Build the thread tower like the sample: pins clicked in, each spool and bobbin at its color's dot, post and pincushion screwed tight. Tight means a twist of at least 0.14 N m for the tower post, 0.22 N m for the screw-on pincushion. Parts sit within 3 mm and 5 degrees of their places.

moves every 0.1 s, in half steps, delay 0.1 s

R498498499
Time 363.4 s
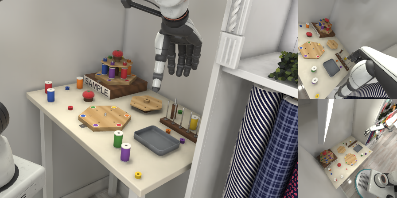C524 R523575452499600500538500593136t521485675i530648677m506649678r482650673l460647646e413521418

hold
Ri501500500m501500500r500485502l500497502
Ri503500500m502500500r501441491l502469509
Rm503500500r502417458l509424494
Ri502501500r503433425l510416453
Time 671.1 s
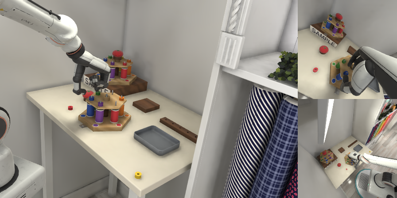C524 R458621516501600500573499568024t524535655i524597656m509562603r486558588l469556582e394522401

R431550549r500500503
R437558547l500500501
R445560539r500499502
R457558530
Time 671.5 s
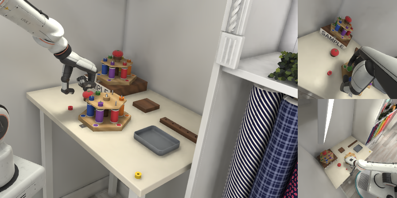C524 R442631527501600499574500568023t524535655i524598656m509562605r486558592l469555584e401520412

R471554518r500499501
R484546512
R492536506
R496526501
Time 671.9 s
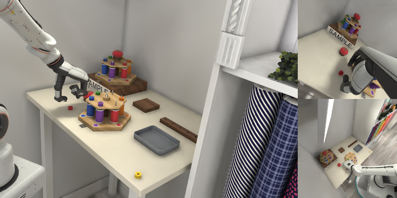C524 R436642532500600500574500568023t524536655i524598656m509562605r486557593l469555585e403520420

R499514497
hold
hold
hold
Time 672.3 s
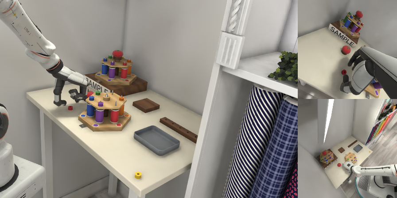C524 R436645532500600500573500568023t524536655i524598656m509562605r486557593l469555585e403520421

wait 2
R504512499t501505500i501495500
R506524500
R504528499i500495500
R503522499t500502500i500495500
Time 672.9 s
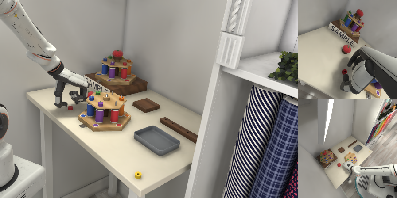C524 R437648532500600500573500568017t524540655i525593656m509562605r486557593l469555585e403520425

R501518498500500500500i501495500
R501510498t500502500i501495500
R501504498t500503500i501495500
Rt500504500i500495500
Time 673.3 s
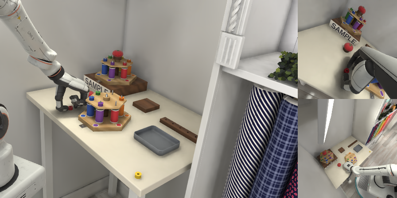C524 R437651532500600500573500568012t525542655i525588656m509562605r486557593l469555585e404520427

Rt500504500i500495501
Rt500504500i500496501
Rt500500499i500499499
Rt501504497i501496497m500500497r500500497l501501497
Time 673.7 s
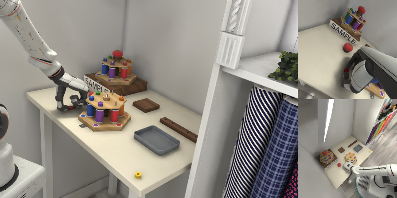C524 R437651532500600500573500568006t524545655i525584657m509562605r486557593l469555585e404520426

Rt501507496i501493496m500500495r500500496l501501496
Rt501508497r500500496
R500496500t500506498i501494498m500500495r500500496l501501496
R500482500t500503500i500497500m500500496r500500496
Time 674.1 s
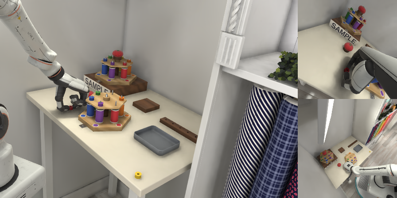C524 R437652532500600500573500568005t525546654i526582655m509562600r486557590l470556581e404520427

R501462498m500500496r500501496l501501497
R501434498m500500496r500501496l500501497
R505416497i501496498m500500496r499501496l500501497
R517404493t501504498m500500496r499501497l500501497
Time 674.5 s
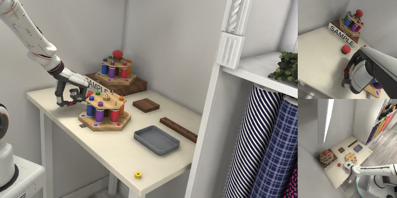C524 R437644532500600500573500568006t524546655i525583657m509562595r486558585l470558577e403520421

R533406481t501505498i501495497m500501497r499501497l500501497
R559426467t501506498i501494497m500501497r500502498l500501498
R582452455t501507498i501493497m500501498r500502498
R594470450t501508497m500501499r500502499
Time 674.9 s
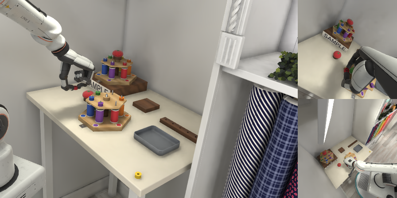C524 R446624527500600500573500568006t525546654i526582656m509563590r486559580l469559573e398521406

R597478447i502492496
R596482445t501509497i502491496
R593482448
R584482454
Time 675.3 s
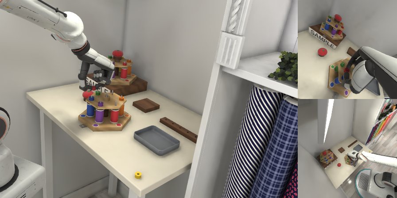C524 R464620517498600500573501568005t524546654i526582656m509564589r486561580l469559573e395521405

R574486459
R562494465
R549500472
R531508483
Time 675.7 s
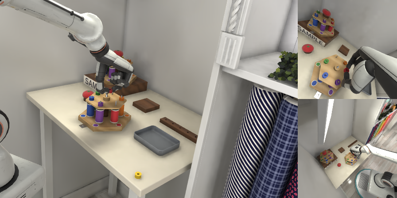C524 R482617507498600500573501568005t524546654i526582656m509564589r486561580l469559573e393521410

R516512490
hold
R501504498t501508498i501493497
Rt501505499i500495498m500500499r499501499l500500499
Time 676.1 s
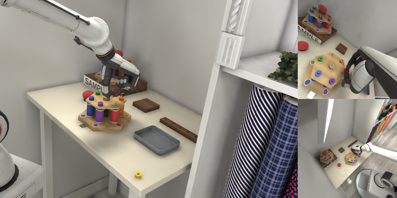C524 R485619506499600500573501568005t524546654i526582656m509564589r486561580l469559573e394521411

Rt501504499i500496498
R498498499501500498500m500500501l501500500
Rr500500501
hold
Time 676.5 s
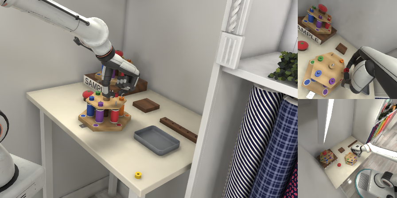C524 R485619506500600500573500568006t525546655i526582656m509564589r485561579l469560572e394521410

hold
R504512499503500499500
R506522500504500495500
R504524499503500497500t501505498i501495498
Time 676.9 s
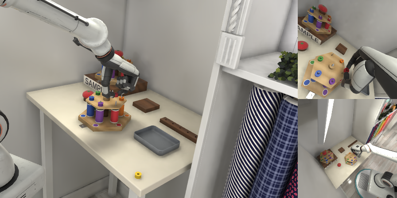C524 R485620506500600501573499568006t525546655i526582656m509564590r486561580l469559572e394521410

R500520500
R501520498l500499501
R499522497
R501520498
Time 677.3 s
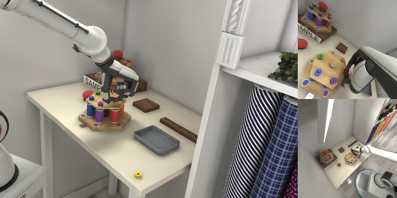C524 R486626506502600502573497568006t525546655i526582657m509564590r486561580l469559573e396521412

R500516500
R500508500
hold
hold
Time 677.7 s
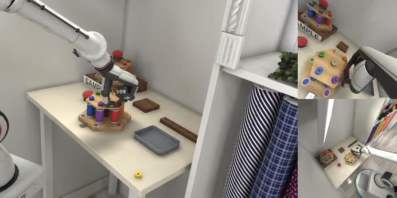C524 R486629506502600502573497568006t525546655i526582657m509564590r486561580l468559573e396520413

R500502500
R500506500
hold
hold
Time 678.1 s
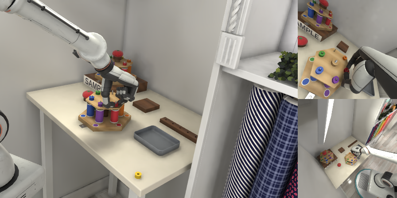C524 R486629506502600502573497568006t525546655i526582657m509564590r486561580l468559573e397520413

hold
hold
Rt500502499i500498499
R499498497t499500500i500499500
Rt500499500i500501500
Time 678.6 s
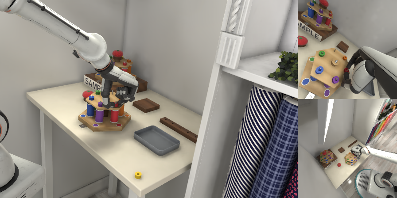C524 R486629506502600502573497568007t525546655i525583657m509564590r486561580l468559573e397520413

R500498500t500499500i500502500
Rt501498500i500502500
Rt501497500i500503500
Rt500496500i499507500m500499506r500499502l500499502
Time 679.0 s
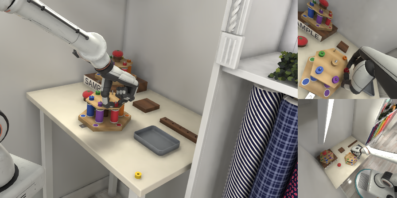C524 R486629506502600502573497568010t525544655i525585657m509564590r486561580l468559573e397520413

Rt499498500i499505500m500498510r500497508l500500505
R501496496i499503500m500498509l501499505
R504486489t499495500i499506500m500499507r500500505l501500504
R509480473t499494500i499507500m500500503r500500503
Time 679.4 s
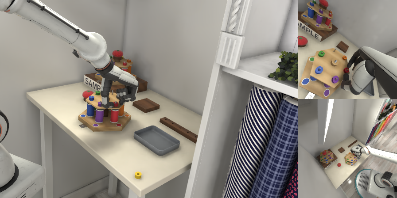C524 R486628505502600502573497568016t524540655i524592657m509561601r486558588l469558579e396520412

R517486449m500500504r500500503l500500502
R523500428r500500503l500500502
R528512412497502501500r500500503l500500502
R530518407r500499502l501500502
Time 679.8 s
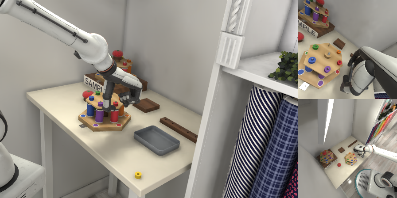C524 R491627491501600502573497568023t523535655i524597657m509561605r486558592l468558581e390521410

R531524403l501499501
R531524403497500501500r500499501l501499501
R531524405496500501500
R531526403l501499501
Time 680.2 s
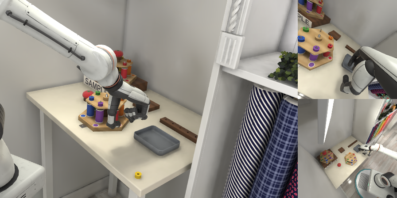C524 R498632470501600503573498568023t523535655i524597657m509561605r486557594l469557583e389521414

R531526405496500501500
R531526405l501499501
R530524407495500503500
R528524414
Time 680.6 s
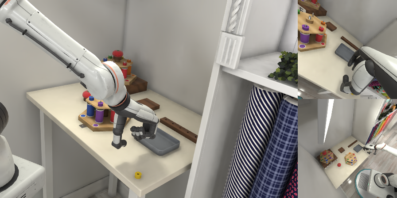C524 R504637452501600502573498568023t523535655i524597657m509561605r486557594l470556584e393521418

R527524425
R520522437
R516518451
R512516462
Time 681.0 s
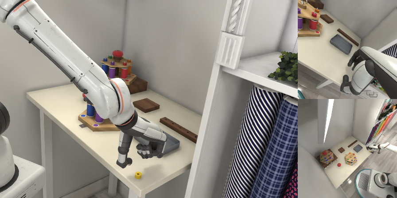C524 R510641436500600501573499568023t523535655i524597657m509561605r486557594l470555584e402520418

R507516477
R504512489
hold
hold
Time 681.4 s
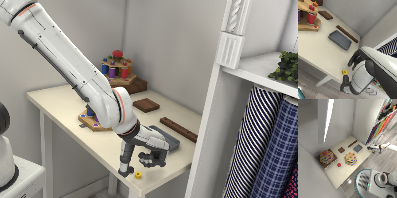C524 R512645431500600501573500568023t523535655i524597657m509561605r486557594l470555584e407520418

R497498501498500499500
hold
R500500500
R500500500
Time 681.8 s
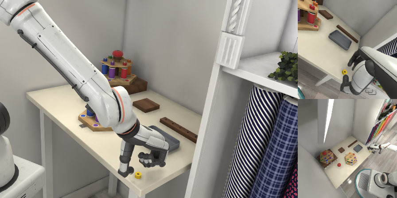C524 R511644431500600500573500568023t523535655i524597657m509561605r486557594l470555584e407520418

hold
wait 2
R504512501t501505500i501495500
R510524501t501506500i501494500
R508528501i501494500
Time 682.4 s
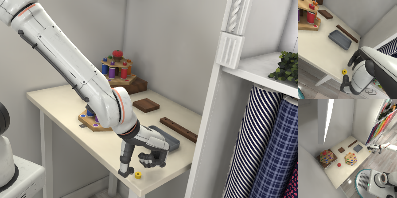C524 R512646431500600500573500568019t524537655i524595657m509561605r486557594l470555584e410520417

R502524501i500494500
R498516499t500501500i500494500
R498510499t500502500i501494500
Rt500503500i501494500
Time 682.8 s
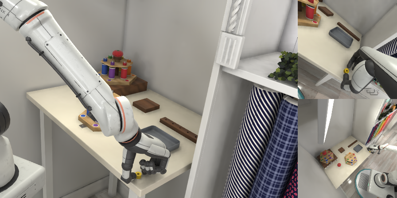C524 R513651431500600500573500568012t524541655i525587657m509561605r486557594l470555584e413521417

Rt500504500i501494500
R497502501t500505500i500495500
Rt500500499i500499499
Rt500503498i500497498m500500499r500500499l500500499
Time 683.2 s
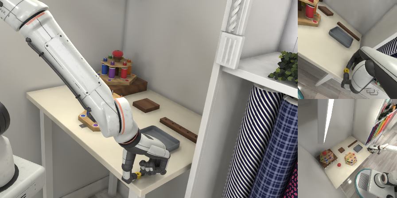C524 R513651431500600500573500568006t524544655i526582657m509561605r486557594l470555584e413521417

Rt501506497i501494497m500500496r500500496l500500496
Rt501509496i502492496m500500495l501500496
R500500500t501508497m500500495r500500496l501501496
R499498502t501509497i502491497m500500495r500500496l501501496
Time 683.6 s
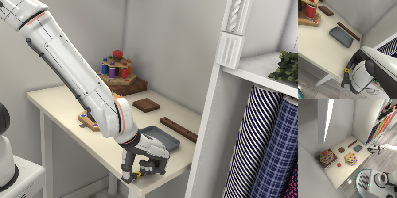C524 R513652431500600500573500568005t525545654i526581656m509561600r486557590l470556580e413521417

R497488510i501491497m500500496r500500496
R493476521m500500496r500501496l500501497
R486468542m500500496r500501496l500501497
R480466563m500500496r500501496l500501497
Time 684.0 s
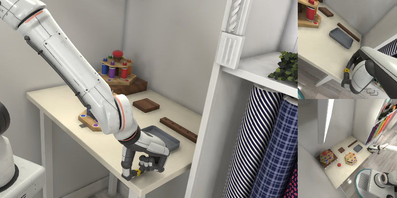C524 R512648434500600500573500568004t525545654i526580657m509562595r486557585l470557576e408520418

R475462578m500501496r500501496l500501497
R472460588
R469462589m500502498r499502498l500501499
R469462591
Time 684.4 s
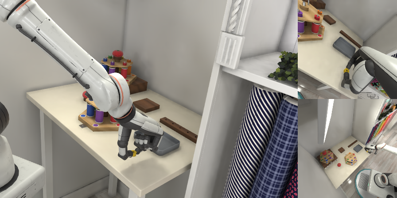C524 R506640452500600499573501568005t525545654i526580657m509563590r486558581l469558573e396520418

R470462591
R472460594r500502499
R470460591
R470462591
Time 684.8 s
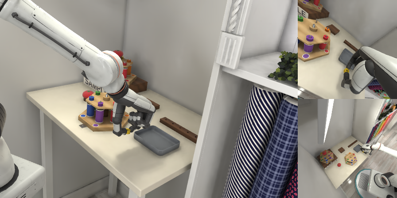C524 R500633469500600498573501568006t525545654i526580657m509564589r486560580l469559572e392521415

R470462593
R470462591504500501500
R470460591
R470462591504498501500
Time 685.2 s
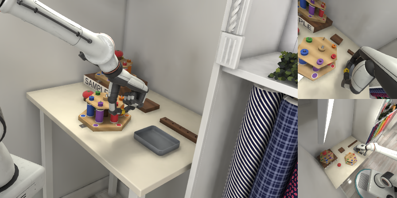C524 R493625489500600498573501568006t525545654i526580657m509564589r486561579l469559572e392521411

R470462593
R470464591
R470466591
R471474583
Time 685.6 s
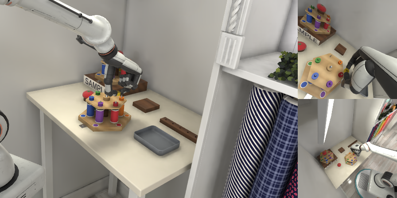C524 R487617510500600499573500568006t525545654i526580657m509564589r486561579l469559572e397520413

R473484577
R478496567
R485512548
R491526529
